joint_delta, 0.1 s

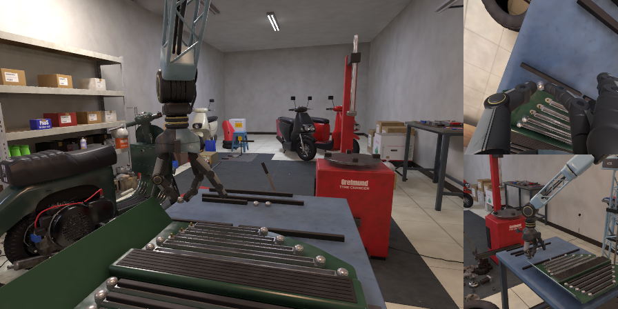R joints -14 93 -45 76 81 46 102, 759 -180 907, 1 0 -100, -95 -30 -1, 13, tips 0 -19 176, 30 110 168, 0 17 178, -30 111 168. Torso joints 918. Camera 524 501 1142, 14 -97 -18, -99 -13 -2

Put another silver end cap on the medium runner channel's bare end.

R446489508538519492563487t500503499i500500500m500495498r500500500 T498
